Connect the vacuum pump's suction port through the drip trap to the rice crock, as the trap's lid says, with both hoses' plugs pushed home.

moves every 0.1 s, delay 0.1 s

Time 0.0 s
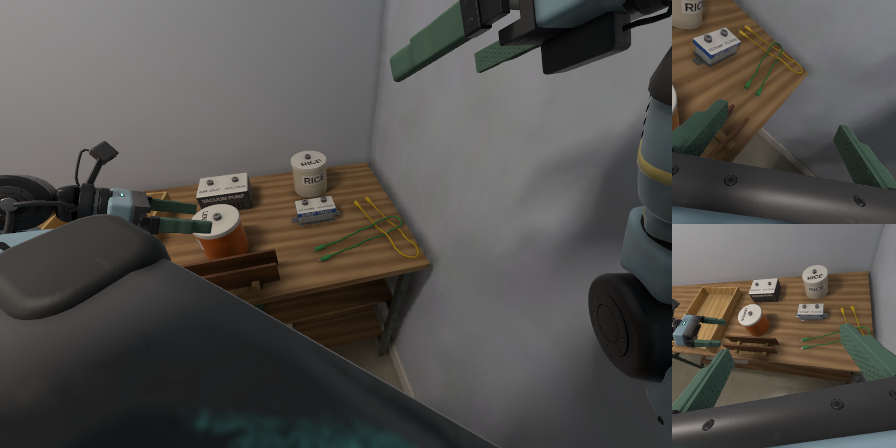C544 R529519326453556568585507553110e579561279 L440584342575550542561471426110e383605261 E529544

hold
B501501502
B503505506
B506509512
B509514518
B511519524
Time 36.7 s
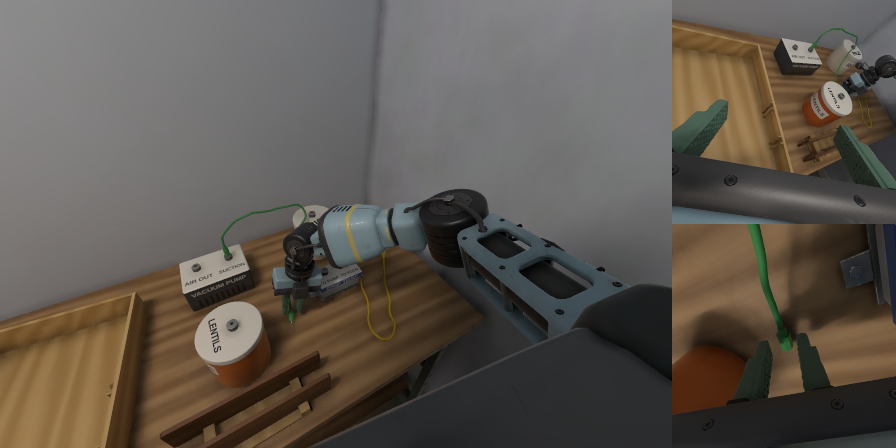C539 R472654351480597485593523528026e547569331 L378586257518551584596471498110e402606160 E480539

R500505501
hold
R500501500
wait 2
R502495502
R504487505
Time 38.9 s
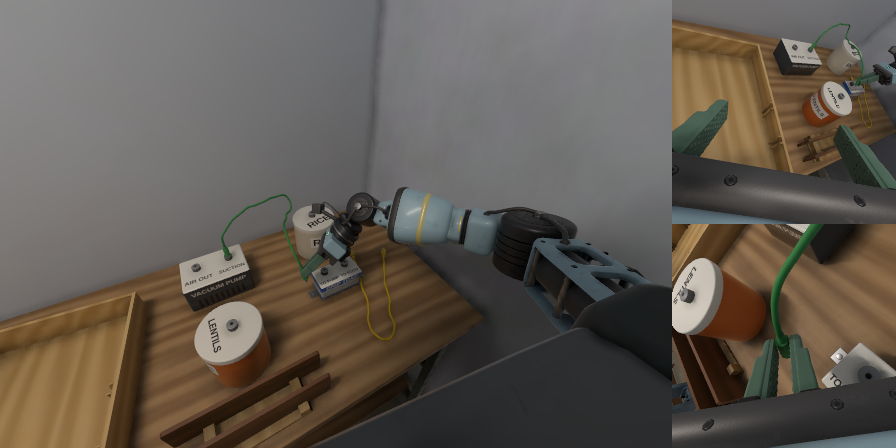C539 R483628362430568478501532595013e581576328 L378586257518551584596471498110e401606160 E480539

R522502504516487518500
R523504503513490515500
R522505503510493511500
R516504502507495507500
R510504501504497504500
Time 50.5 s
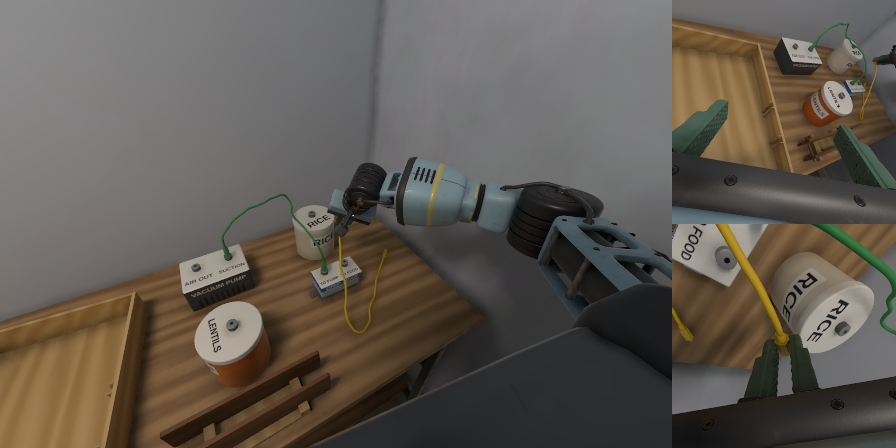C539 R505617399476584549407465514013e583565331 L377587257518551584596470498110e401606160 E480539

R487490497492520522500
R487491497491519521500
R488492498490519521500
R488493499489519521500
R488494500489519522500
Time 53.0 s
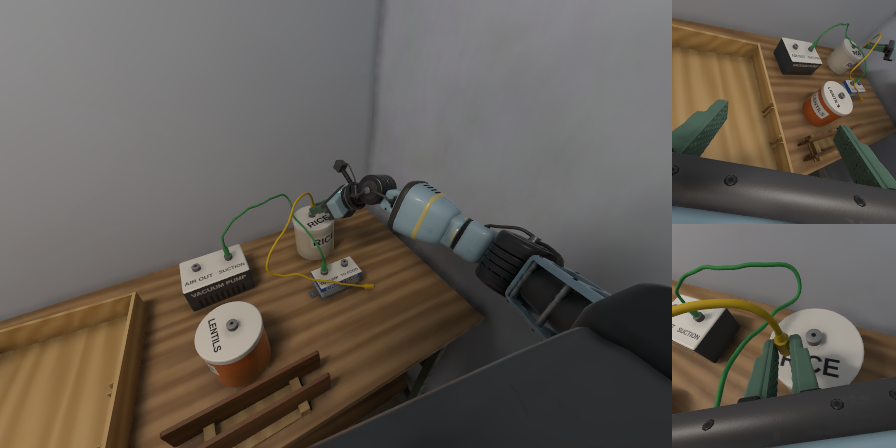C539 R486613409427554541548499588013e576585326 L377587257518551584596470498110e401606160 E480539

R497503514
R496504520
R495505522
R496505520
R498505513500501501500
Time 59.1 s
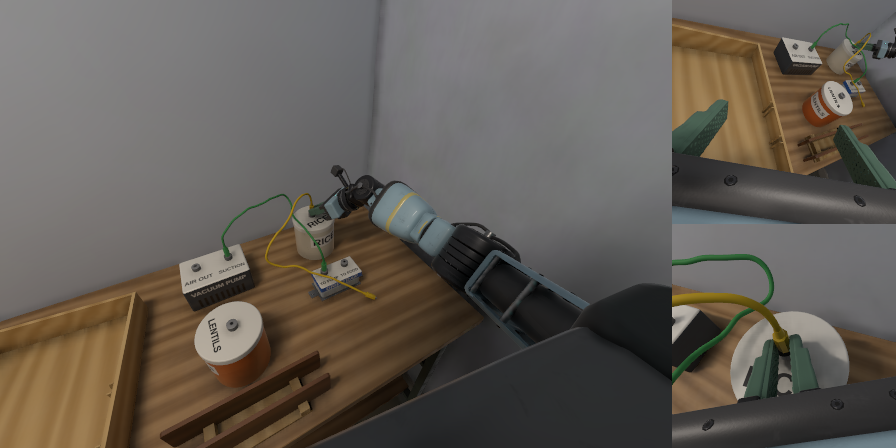C539 R484623419426555540548501588013e558583328 L377587257518551584595470498110e401606160 E480539

hold
hold
R502502499500500501504
R506497497501501501500
R512492496
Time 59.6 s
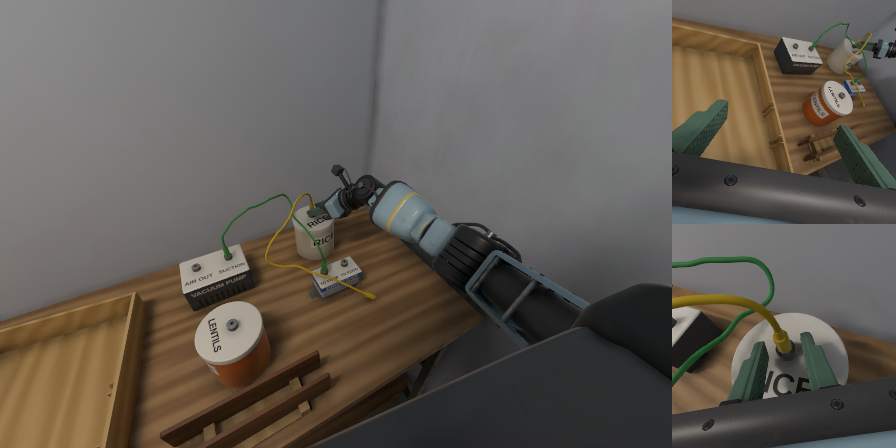C539 R485622419426554540548501587034e558584328 L377587257518551584595470498110e402606160 E480539

R521482496500501499500
R527474495500501495500
R527477490500502484500
R524485485500504475526
R520495479500505471500
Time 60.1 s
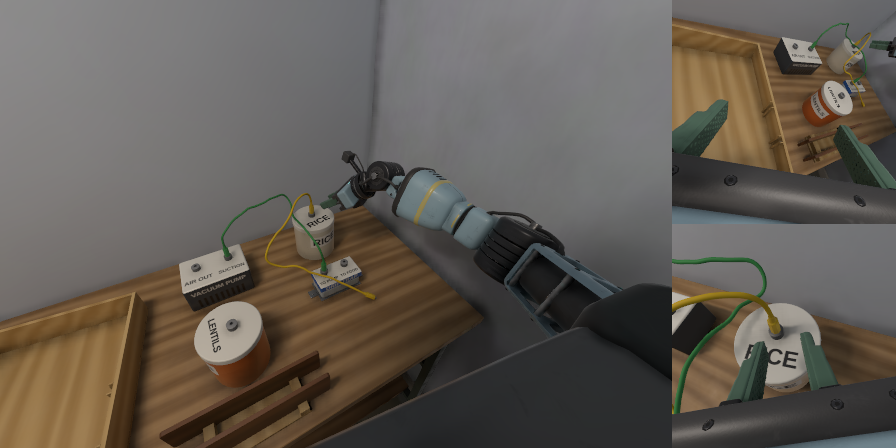C539 R496611415437564543551492586036e575580328 L377587257518551584595470498110e401606160 E480539

R518503474500504471500
R516509470499504471500
R516512467498504471500
R514516464496503471500
R514519462495502472500
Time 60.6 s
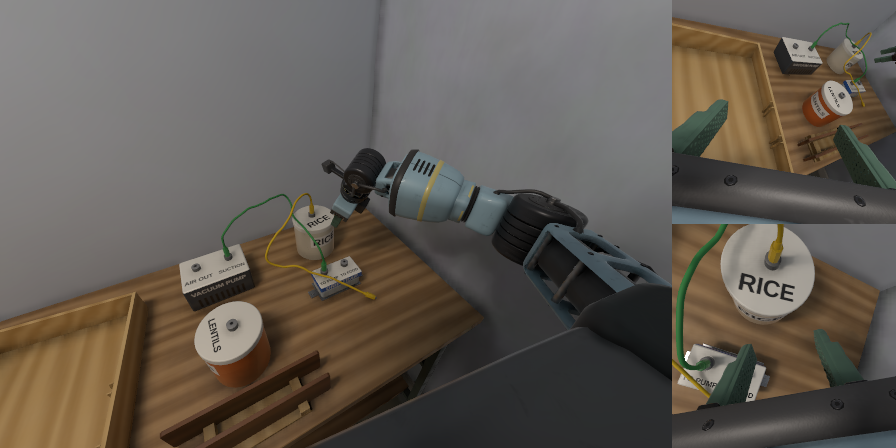C539 R506614400483587546546466582060e579569331 L377587257518551584595470498110e401606160 E480539

R514522460495502474500
R514525458495502476500
R514529456495502479500
R514533456495502484500
R515535459497501491500
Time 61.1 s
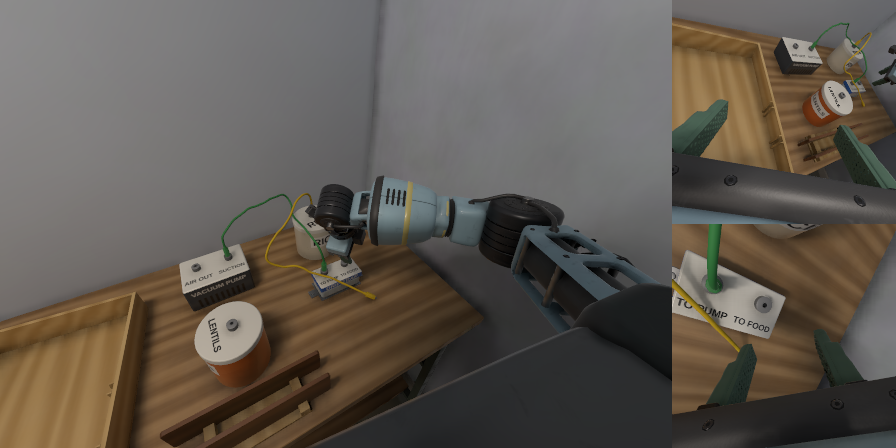C539 R514629375526589538532455584060e573572331 L377587257518551584595470498110e402606160 E480539

R516535464
R516532473499500500500
R513526483
R509518492
R505511497
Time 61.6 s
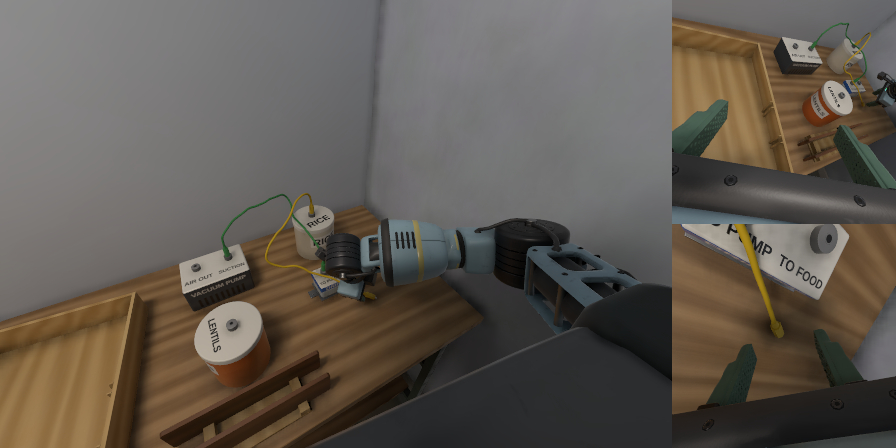C539 R521644363528589537531455584060e579579328 L377587257518551584595470498110e401606160 E480539

R503505499
hold
hold
R500500501500500500466
R501504502
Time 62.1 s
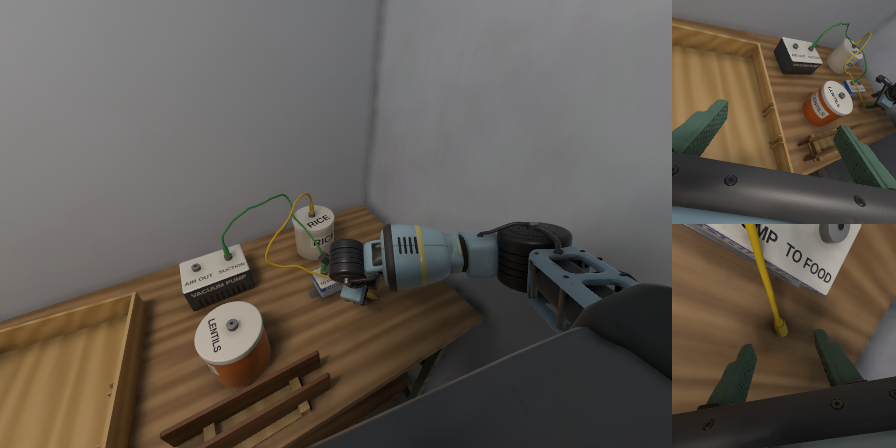C539 R523646363528589537531455584052e581580327 L377587257518551584595470498110e401606160 E480539

R502508503
R503513504499500501500
R504515505
R505516505
R504516505500501501500
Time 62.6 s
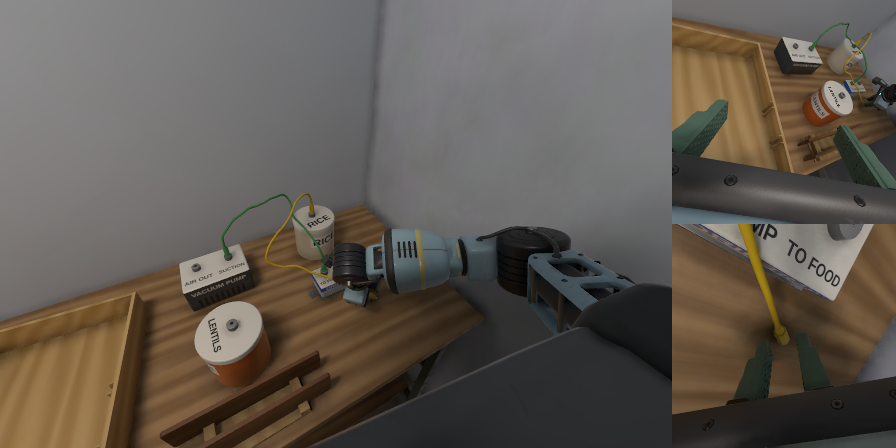C539 R524653365527589536531456584026e581582326 L377587257518551584595470498110e401606160 E480539

R503513504
R503510504500500500474
R501506502
R500502500
hold
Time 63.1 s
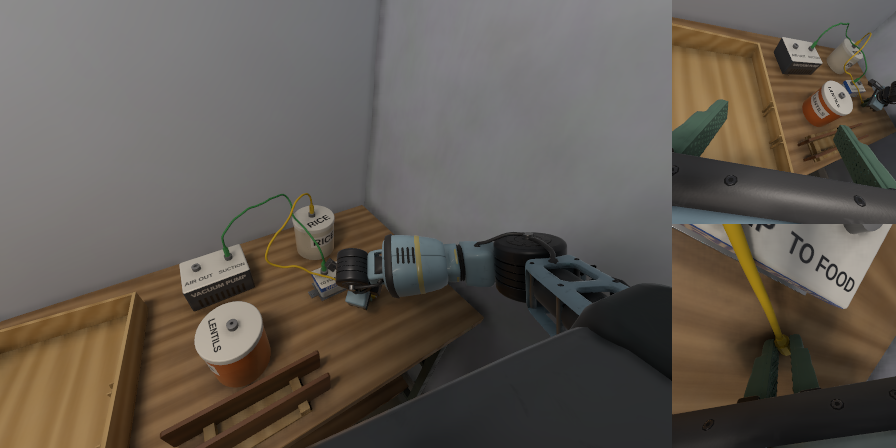C539 R525657367527589536532456584013e581584326 L377587257518551584595470498110e401606160 E480539

hold
hold
R500493500
R499484500500500501500
R496471501502503502500
R493462501505507503500
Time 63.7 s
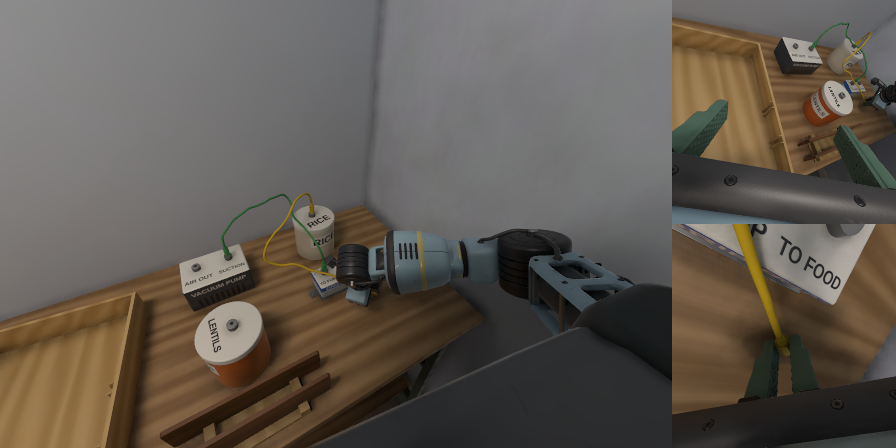C539 R525650366526589537534456583013e582581326 L377587257518551584595470498110e401606160 E480539

R489460502509512507500
R486465502513517510500
R485472502515520512500
R484477502515521514500
R484482503514520515500
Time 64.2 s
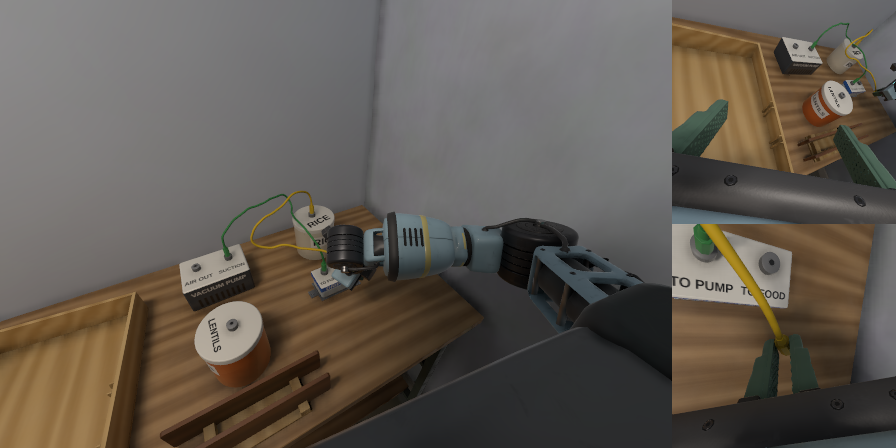C539 R518634367523585548562449560013e581579327 L377587257518551584595470498110e401606160 E480539

R485486503514519516500e493497503
R486490503514519516500e493491505
R486492504514519517500e492492504
R487495504514519518500e492494503
R488497504514518519500e493494503
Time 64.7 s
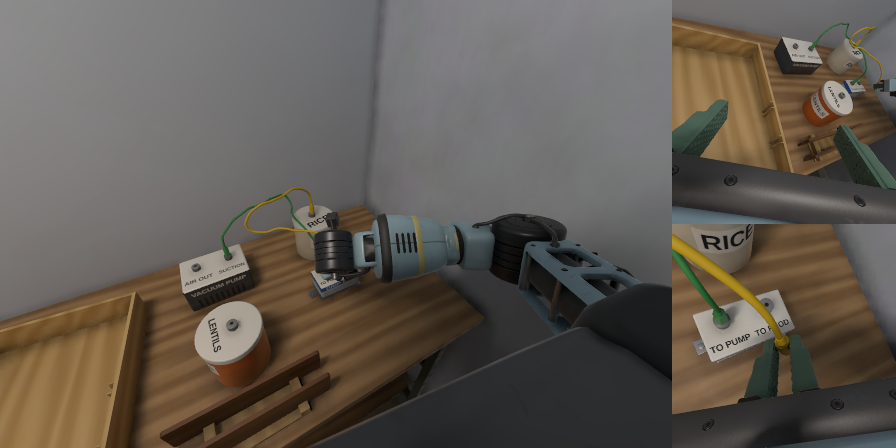C539 R510627369518577562591463519013e577577329 L377587258518551584595470498110e401606161 E480539

R489501505513517519500e494498502
R490503506511515518500e494500501
R493506506509512516500e496500501
R497507506507509513500e499503500
R499508505505506509500e500503499
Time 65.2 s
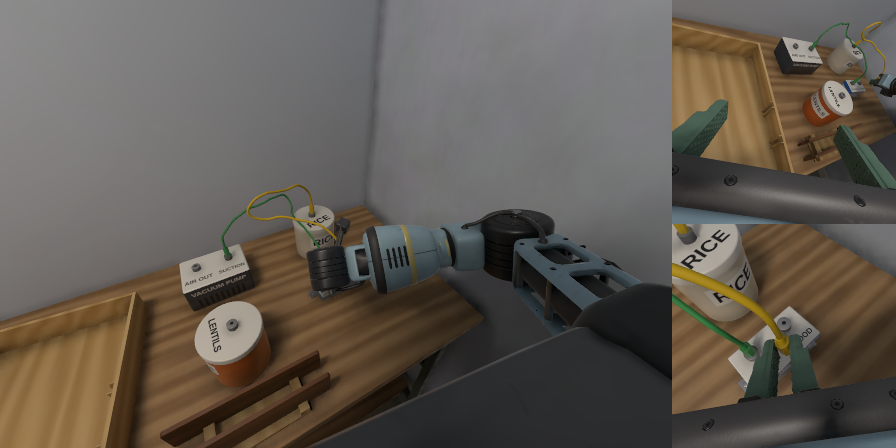C539 R505628372513567573599494488013e574576330 L377587257518551584595470498110e402606160 E480539

R500505504503504505500e499500500
R500502502e499499500
R500502500500500501500
hold
hold
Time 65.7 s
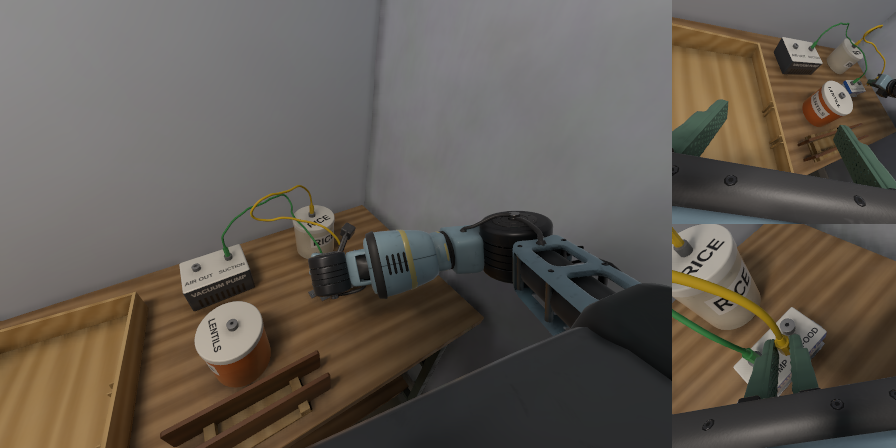C539 R505630373511565575599502483013e574577330 L377587257518551584595470498110e402606160 E480539

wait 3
R500501500
R500501500500501500500
hold
hold
R501501505
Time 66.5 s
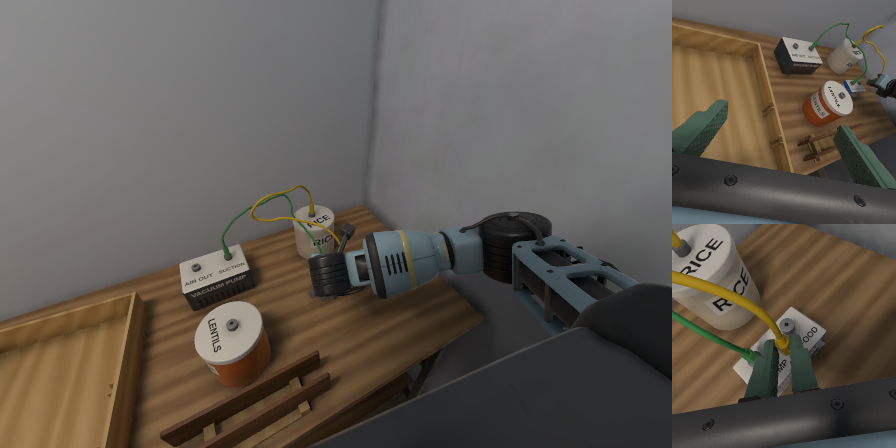C539 R505631373512565575598502483013e574577330 L377587257518551584595470498110e401606160 E480539

R502503511
R504504517501500500500
R504505521
R504505520501499499500
R503505517
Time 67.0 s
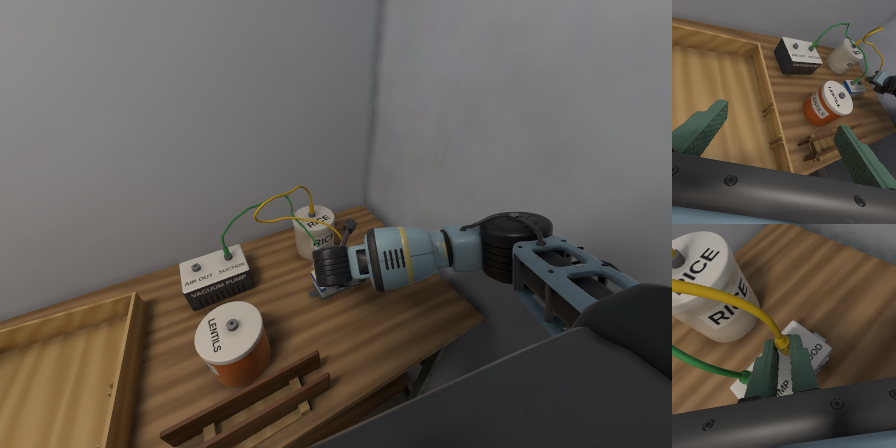C539 R507633382512565575599501483013e574577330 L377587257518551584595470498110e401606160 E480539

R502504510
R500503502
R500502499
hold
hold
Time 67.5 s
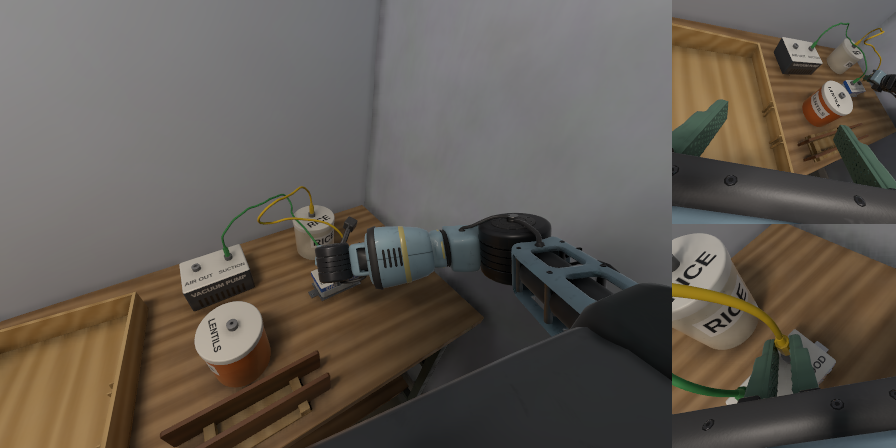C539 R508634385512564576599501483013e574577329 L377587257518551584595470498110e401606160 E480539

hold
R500500501
R500500502499501501500
R500502501
R500504500
R500506500
R500505500
